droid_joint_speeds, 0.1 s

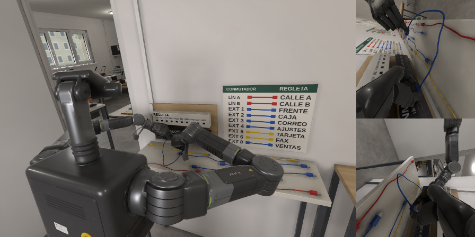R joints 77 45 -68 119 62 -55 -28, 499 -66 962, 64 0 -77, 0 100 1, 2, tips 15 35 124, 15 60 126, 7 44 66, -10 42 58, -21 41 53. L joints 93 39 -91 83 102 -37 -70, 635 102 937, 62 -5 -78, 7 100 -1, 1, tips 17 -36 124, 15 -60 126, 6 -45 63, -10 -43 56, -22 -42 51. Torso joints 245. Base. Camera -257 -414 1456, 84 40 -36, 39 -92 -10

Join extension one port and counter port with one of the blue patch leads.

[0.00, 0.00, 0.00, -0.01, 0.00, 0.00, -0.01, 1.00, 0.000, 0.000, 0.000, 0.000, 0.000, 0.000, 0.000, 0.000, 0.000, 0.000, 0.000, 0.000, 0.000, 0.000, 0.000, 0.00, -0.01, 0.00, -0.01, 0.01, 0.00, -0.01, 1.00, 0.001, -0.032, -0.021, 0.005, 0.031, -0.021, 0.000, 0.000, 0.000, 0.000, 0.000, 0.000, 0.000, 0.000, 0.000, 0.000, 0.000, 0.000, 0.00]
